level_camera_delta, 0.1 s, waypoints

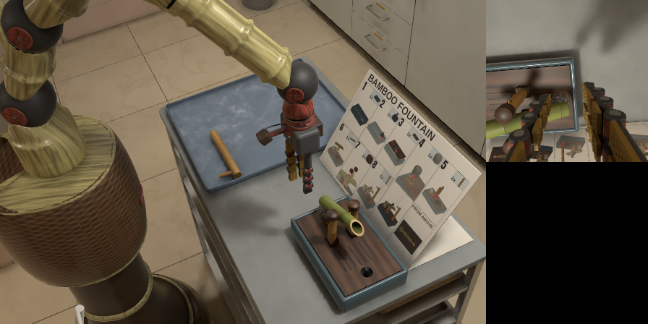R 30 930 826, 0 100 0, -36 0 93, 39. Base. Camera 1135, -8 72 69, 99 12 0

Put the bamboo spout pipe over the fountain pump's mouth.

R430501601502449502503 B500501500
